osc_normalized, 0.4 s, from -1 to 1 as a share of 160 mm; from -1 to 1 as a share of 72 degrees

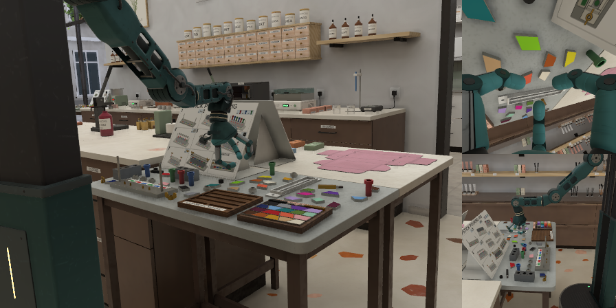R 607 -87 83, 31 -38 -87, 76 -45 47, 41, tips 0 -29 136, 25 14 136, -25 14 136. Base. Camera -617 -717 362, 86 47 -18, 47 -88 -5

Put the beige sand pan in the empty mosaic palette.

[-0.098, -0.260, 0.041, -0.061, -0.190, -0.481, 0.44, 0.000, 0.000, 0.000, 0.000, 0.000, 0.000, 0.000, 0.000, 0.000, 0.000, 0.000, 0.000]
